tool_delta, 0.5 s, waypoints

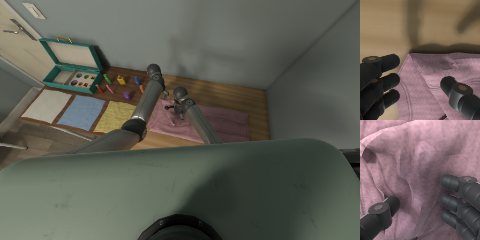R 1 748 376, -1 100 0, -27 0 96, 44, tips 0 -32 145, 23 31 147, 0 30 146, -23 31 147. L -138 719 502, 1 100 0, 98 -1 -19, 45, tips 0 33 144, 23 -31 146, 0 -31 146, -23 -31 146. Base. Head -4 66. Camera 787, 0 91 40, 100 0 0

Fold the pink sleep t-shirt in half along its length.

R500498513498500499501t500500500i500500500m500500500r500500500 L500500500500500500501t500500500i500500500m500500500r500500500 E499500
